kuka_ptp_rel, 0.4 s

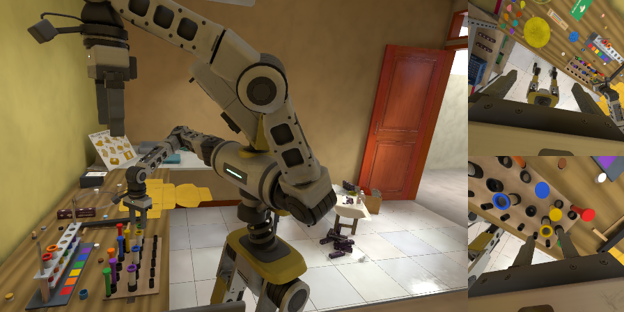R joints 75 93 -100 123 76 -69 4, 285 -396 125, -1 -1 -100, 48 -88 0, 46. L joints 150 -1 -137 44 -21 111 -149, 439 77 611, 0 0 -100, 0 -100 0, 110. Torso joints 461. Base. Camera 517 573 693, -55 -79 -27, -83 56 7

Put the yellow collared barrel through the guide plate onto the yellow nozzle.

R: PTP_REL {A1 -0.67, A2 -0.28, A3 -0.58, A4 -0.42, A5 -0.64, A6 1.10, A7 0.12}
